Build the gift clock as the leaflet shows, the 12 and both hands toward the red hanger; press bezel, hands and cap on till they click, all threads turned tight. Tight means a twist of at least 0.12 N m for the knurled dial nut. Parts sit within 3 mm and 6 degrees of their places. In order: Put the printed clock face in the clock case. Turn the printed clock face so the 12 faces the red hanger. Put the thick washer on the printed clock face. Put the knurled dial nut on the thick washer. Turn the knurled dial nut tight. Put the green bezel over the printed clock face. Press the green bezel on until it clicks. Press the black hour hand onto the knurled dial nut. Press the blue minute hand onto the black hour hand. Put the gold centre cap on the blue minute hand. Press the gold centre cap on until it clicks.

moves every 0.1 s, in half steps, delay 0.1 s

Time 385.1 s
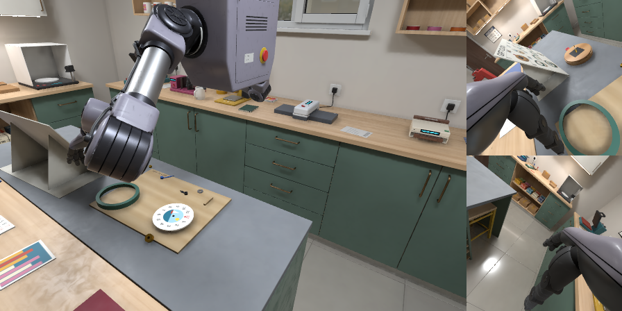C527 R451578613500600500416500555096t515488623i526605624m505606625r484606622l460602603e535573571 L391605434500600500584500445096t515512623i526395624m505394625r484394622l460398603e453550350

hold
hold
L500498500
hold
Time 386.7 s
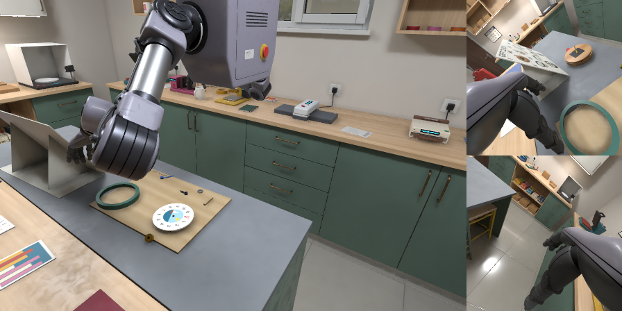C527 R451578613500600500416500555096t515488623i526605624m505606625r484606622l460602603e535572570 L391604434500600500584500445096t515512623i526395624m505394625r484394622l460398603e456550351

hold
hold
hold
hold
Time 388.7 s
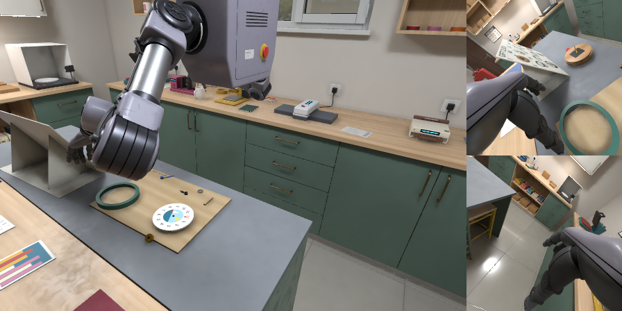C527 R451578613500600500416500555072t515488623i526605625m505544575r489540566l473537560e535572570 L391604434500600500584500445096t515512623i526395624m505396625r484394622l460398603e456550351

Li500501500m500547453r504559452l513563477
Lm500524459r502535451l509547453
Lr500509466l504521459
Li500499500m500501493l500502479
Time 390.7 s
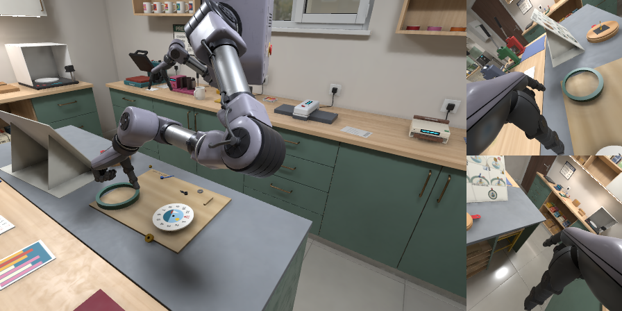C527 R403578591500600500401500516072t515488623i526605625m505544575r489540566l473538560e497572587 L422604404500600500599500485072t515512623i526395625m505456575r489460566l473462560e515550355

B496481581
B497481583
B497481582
B496481581
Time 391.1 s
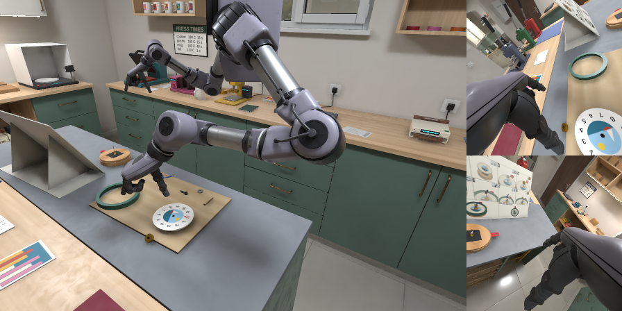C527 R380578570500600500400500491072t515488623i526605625m505544575r489540566l473538560e472572588 L446604393500600500600500509072t515512623i526395625m505456575r489460566l473462560e547550368

B496481582
B496482580
B497483574
R500500500 B497483572
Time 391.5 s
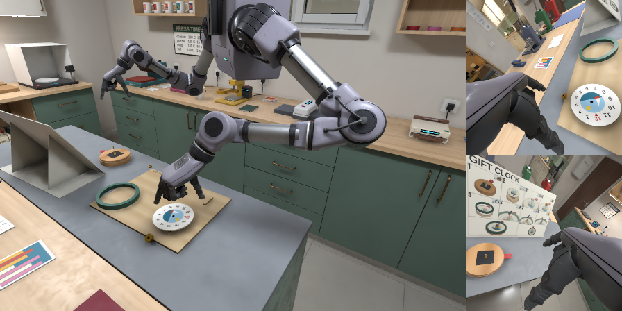C527 R364578543500600500406500467072t515488623i526605625m505544575r489540566l473538560e448572584 L470604388500600500594500534072t515512623i526395625m505456575r489460566l473462560e575550389

B497484568
B497485562
B497487557
B497488553
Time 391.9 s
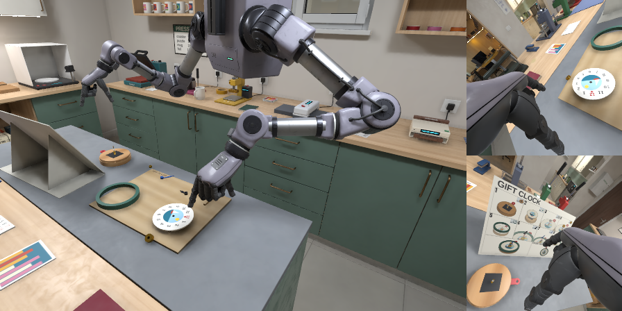C527 R355578519500600500415500448072t515488623i526605625m505544575r489540566l473538560e429572576 L492604389500600500585500553072t515512623i526395625m505456575r489460566l473462560e594550412

B497490545
B498491539
B498492532
B499494525
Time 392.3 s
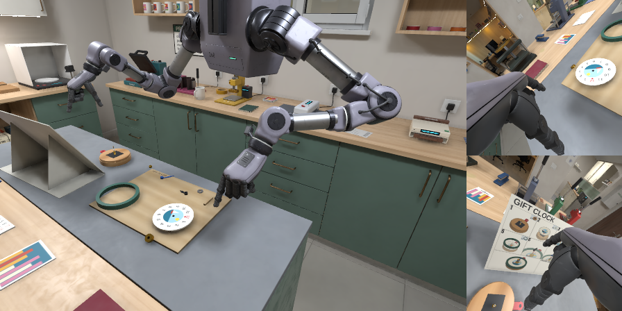C527 R353578501500600500423500436072t515488623i526605625m505544575r489540566l473538560e418572568 L507604392500600500577500564072t515512623i526395625m505456575r489460566l473462560e605550430

B499496517
B499498510
hold
hold
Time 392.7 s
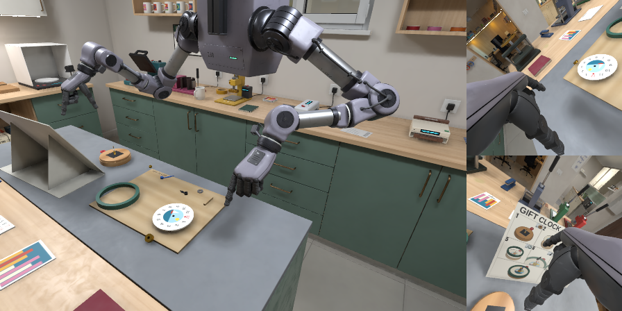C527 R352578494500600500427500432072t515488623i526605625m505544575r489540566l473538560e413572565 L512604394500600500573500569072t515512623i526395625m505456575r489460566l473462560e608550438

hold
R509510493501492498500t500503501i500497501 L501508492500500496500t500497501i500503501
R519520484502484494500t500506501i499493501 L502518484501502492500t500494501i499507501
R532530474502476490500t500509501i499490501 L498530482504506489500t500491501i499510501
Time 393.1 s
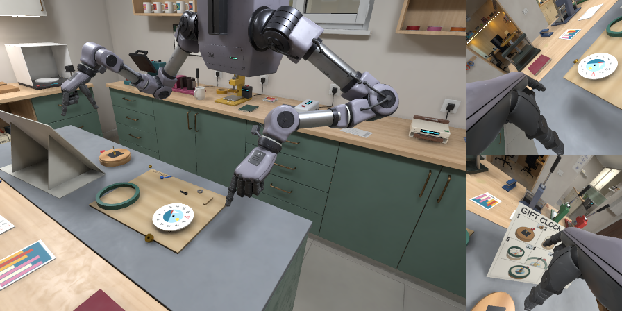C527 R352578494500600500428500431072t515488623i526605625m505544575r489540566l473538560e414572565 L512605394500600500573500569072t515512623i526395625m505456575r489460566l473462560e607552439

R541536464502468488500t500511501i499490500 L493536480507510488500t500489501i499510500
R553540456501458487500t500511499i499490498 L475544486513516488500t500489499i499510498
R561540446498450489500t500511494i499490494 L457544494517526489500t500489494i499510494
R566536446495448490500t500511489i499490489 L433538508520538497500t500489489i499510489
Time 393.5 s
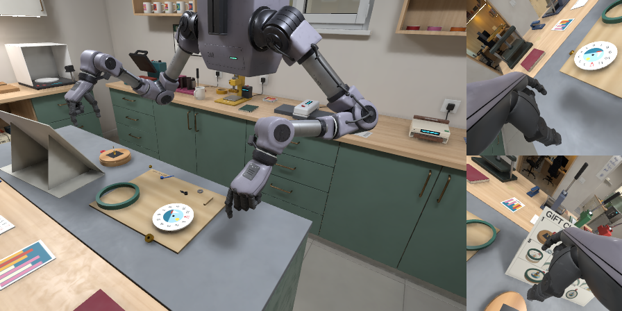C527 R362586486508600503448507415052t515501625i525591625m505544575r489540566l473538560e418577557 L511613390510599505577489562052t515499625i525409625m505456575r489460566l473462560e596566443

R566530444492448488500t500510485i499490486 L414526518522546504500t500490485i499510486
R567526442489448489500t500510489i499491490 L398510527521552512500t500490489i499509490
R568520440486448492500t500510494i499491495 L387496532518558520500t500490494i499509495
R570514441481448495500t500511498i499490498 L386482534514560525500t500489498i499510498
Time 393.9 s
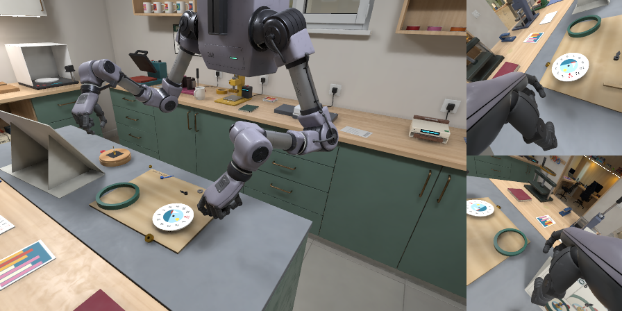C527 R377593473515599502486504401031t515515610i524577611m505544575r489540566l473538560e424582544 L492619395512598517594483531031t515485610i524423611m505456575r489460566l473462560e570583444

R569510443478450496500t500507499i499490499 L388470536511560528500t500493499i499510499
R568506445478452496500i499495500 L391462538506558530500i499505500
R566502446475454497500i500496500 L400458537502556533500i500504500
R566502446473454498500 L401452539502556535500
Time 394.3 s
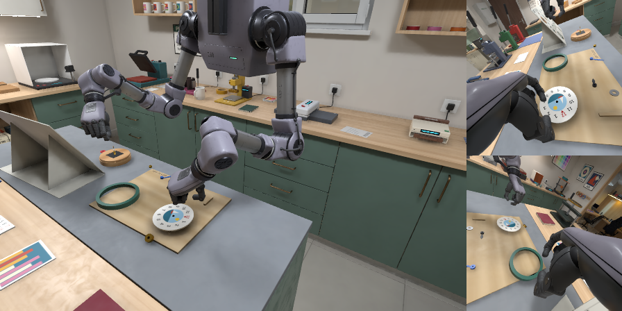C527 R392596460518598493524489404015t515525608i523566609m505544575r489540566l473538560e432585532 L467613403501598521599502485016t515476608i523434609m505456575r489460566l473462560e544589443

R566502446473456498500t500501500 L408450540501554537500t500499500
R559504452473460498500t500503500i500499500 L421454534499548536500t500497500i500501500
R552510458473466498500t500504500 L435464531499540532500t500496500
R539522470478476500500t500503499i500496498m500500499l500500499 L447484527498532527500t500497499i499504498m500500499r500500499l500500499
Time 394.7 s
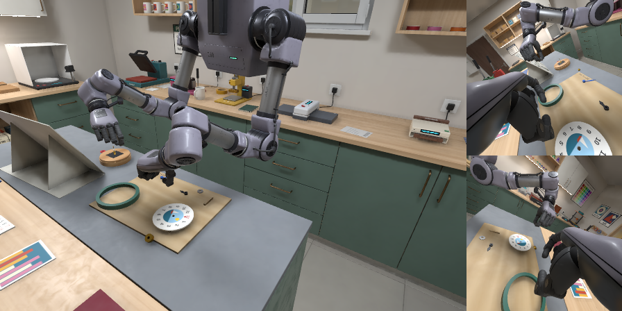C527 R407596448523595480554471421013t516526608i522564609m505544575r489540566l473538560e439585521 L446602412484596524580527447013t516474608i522436609m505456575r489460566l473462560e523588441

R524532483487486499500t500500501i500499500 L462504520497524520500t500500501i500501500r500501500
R511530494t500501500i500499500 L480516512498514510500t500499500i500501500
R503522497i500502501 L494520504i500498501r500500501
R502512501500500500500 L502514501
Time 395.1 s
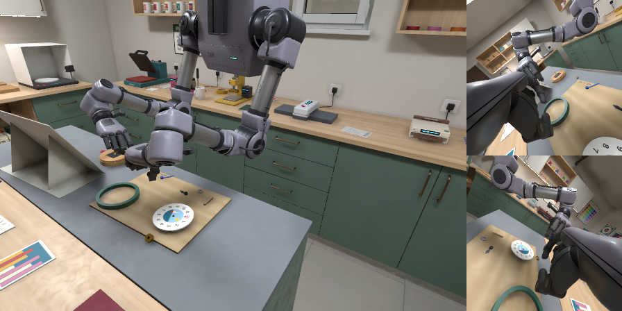C527 R413602443526593473563462432010t516528608i522562609m505544574r489540566l473538559e443586519 L437602417475593527564537432010t515472608i522438609m505456574r489460566l473462559e515586442

L502506501
hold
hold
hold
B500499504
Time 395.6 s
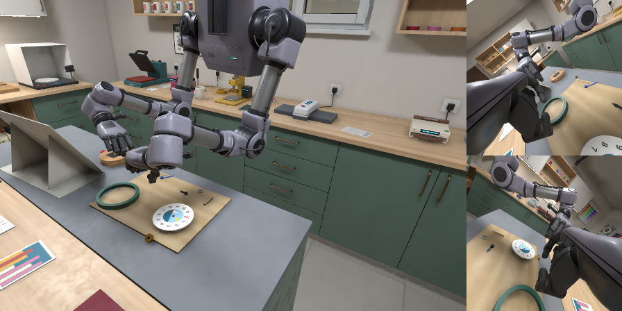C527 R413603443526593473563462432009t516529608i522564609m505544574r489540566l473538559e443586519 L437604417475593527564537432009t516471608i522436609m505456574r489460566l473462559e515586442

B499497515
B498493530
B498489544
B498486557
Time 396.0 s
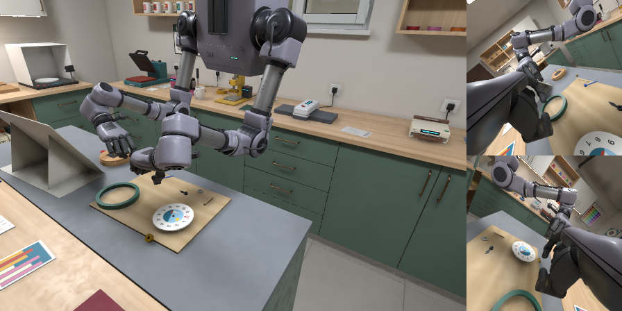C527 R415603440527593474566462435009t516529608i522564609m505544574r489540566l473538559e442586517 L441604415473593526567537435009t516471608i522436609m505456574r489460566l473462559e517586444

B497485565
B497485569
B497484569
R498500499 B497485564
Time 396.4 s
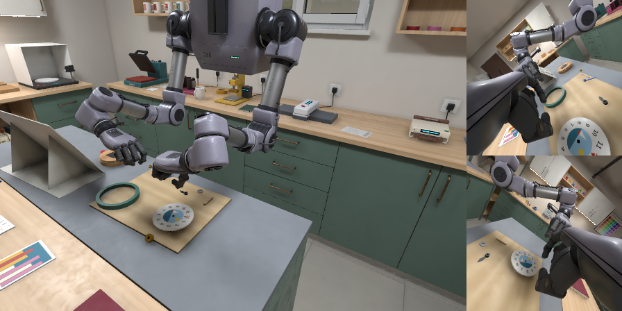C527 R428604427532593481579463451009t516529608i522564609m505544574r489540566l473538559e437586510 L458604409468593519579537452009t516471608i522436609m505456574r489460566l473462559e526586453

B498487557
B498489547
B499492534
B499496519
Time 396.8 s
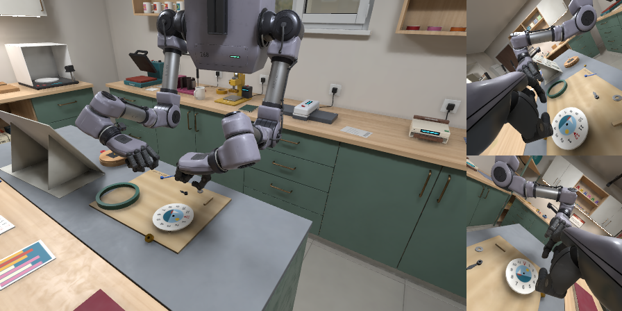C527 R438603420535593486586463465009t516529608i522564609m505544574r489540566l473538559e434586502 L471604407465593514586537465009t516471608i522436609m505456574r489460566l473462559e531586462

hold
hold
R500500500
hold
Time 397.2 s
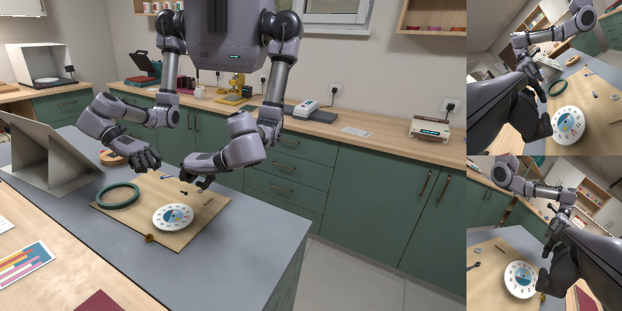C527 R440604419535593487586463466009t516529608i522564609m505544574r489540566l473538559e434586501 L473604407465593513587537467009t516471608i522436609m505456574r489460566l473462559e532586464

hold
R500516500 L500516500
R500532500 L500532500
R501550501 L501550501
R501560499 L503560500
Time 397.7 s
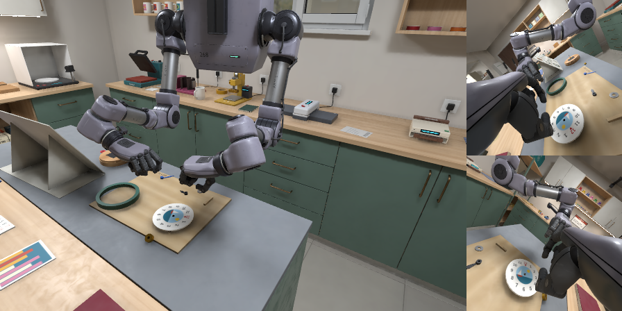C527 R440607419535593487586462466009t516529608i522564609m505544574r489540566l473538559e434586501 L473607406465593513587537467009t516471608i522436609m505456574r489460566l473462559e532586464

R501562499 L503562500
R501556499 L501558499
R501542501 L501544499
R501530501 L501530499
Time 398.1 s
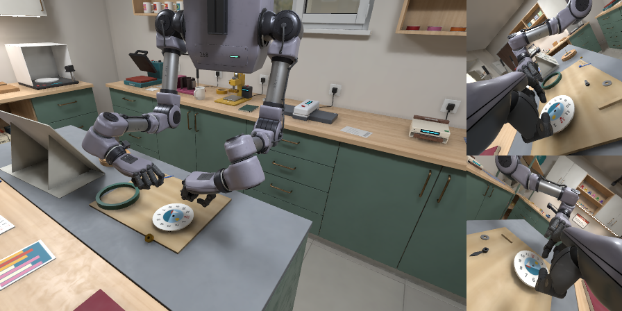C527 R440620419535593487586462467009t516529608i522564609m505544574r489540566l473538559e435586502 L473620406465593514587537467009t516471608i522436609m505456574r489460566l473462559e533587465

R500516500 L500514500
L500506500
hold
R500500500
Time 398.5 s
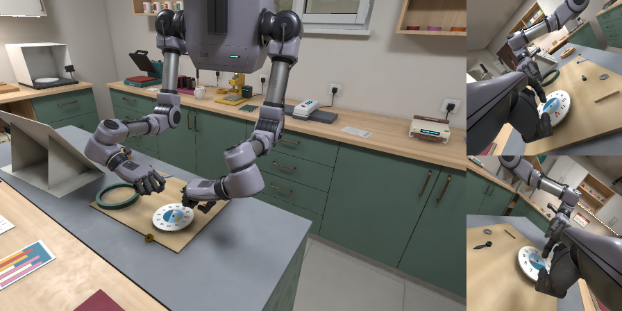C527 R440624419535593487586462467009t516529608i522564609m505544574r489540566l473538559e435586502 L474624406465593513587537467009t516471608i522436609m505456574r489460566l473462559e533587465

hold
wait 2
R502512496 L494510497
R505524490500498500500 L490524495
R505532487 L486534494
